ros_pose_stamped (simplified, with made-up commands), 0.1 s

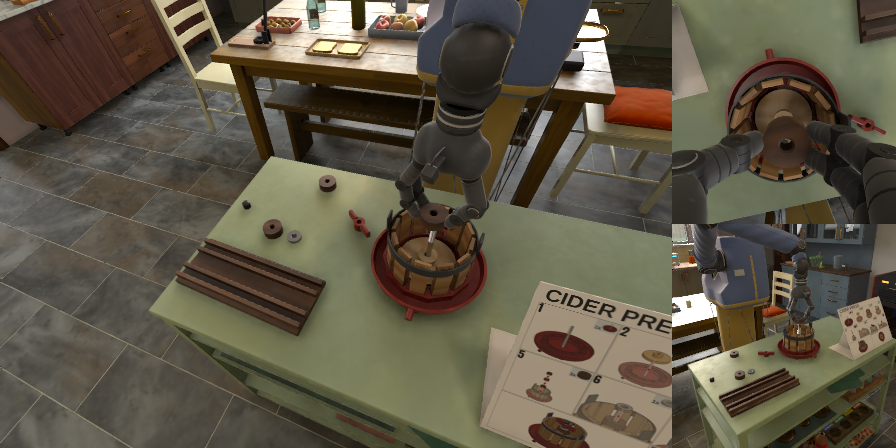R 738 22 210, 2 -2 -100, -24 -97 1, 39, tips 0 -31 176, 15 31 178, -15 31 178. Camera 1145 64 652, -55 -34 -77, -43 90 -9
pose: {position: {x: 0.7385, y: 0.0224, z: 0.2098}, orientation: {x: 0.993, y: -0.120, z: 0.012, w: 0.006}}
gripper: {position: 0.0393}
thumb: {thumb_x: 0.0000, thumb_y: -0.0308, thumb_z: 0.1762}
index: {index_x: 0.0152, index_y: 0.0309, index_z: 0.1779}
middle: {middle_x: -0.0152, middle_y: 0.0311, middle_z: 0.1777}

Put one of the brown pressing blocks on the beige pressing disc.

pose: {position: {x: 0.7242, y: 0.0274, z: 0.2017}, orientation: {x: 0.993, y: -0.116, z: 0.006, w: 0.008}}
gripper: {position: 0.0245}
thumb: {thumb_x: 0.0000, thumb_y: -0.0114, thumb_z: 0.1704}
index: {index_x: 0.0152, index_y: 0.0152, index_z: 0.1740}
middle: {middle_x: -0.0152, middle_y: 0.0154, middle_z: 0.1737}
